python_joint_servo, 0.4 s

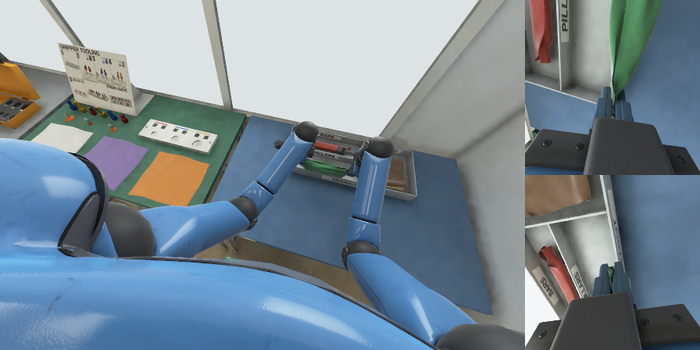R joints -2 21 94 0 -101 91, 603 -203 119, 24 0 -97, -97 0 -24, 8. L joints -23 28 84 -6 -98 -68, 603 15 118, 24 0 -97, -97 0 -24, 7. Torso joints 715. Base. Camera 96 19 805, 49 15 -86, 29 -96 0
right.servo_j([-0.027, 0.373, 1.635, -0.006, -1.769, 1.591])
right.gripper.move(0.008)
left.servo_j([-0.406, 0.480, 1.463, -0.098, -1.716, -1.186])
left.gripper.move(0.007)
torso.move(0.715)
base.move(0.000, 0.000, 0.000)

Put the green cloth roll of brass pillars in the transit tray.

right.servo_j([-0.022, 0.452, 1.513, -0.004, -1.720, 1.588])
right.gripper.move(0.007)
left.servo_j([-0.386, 0.559, 1.332, -0.093, -1.659, -1.200])
